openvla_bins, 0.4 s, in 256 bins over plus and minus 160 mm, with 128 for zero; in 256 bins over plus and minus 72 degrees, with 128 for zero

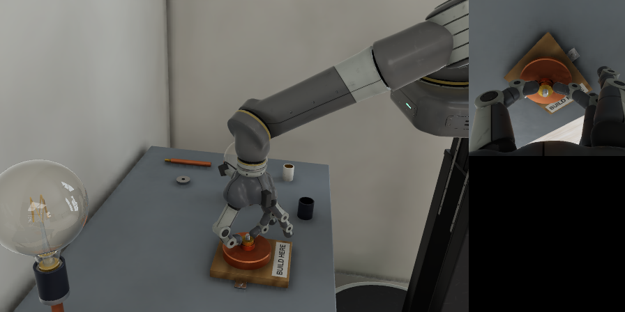R 26 187 992, -5 90 44, 81 -22 54, 24, tips 0 -26 159, 30 101 174, 0 21 161, -30 101 173. Base. Camera 656, 4 -90 -44

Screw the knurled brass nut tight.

128 128 128 128 144 135 14 128 128 128 128 125 129 128 128 128 128 125 129 128 128 128
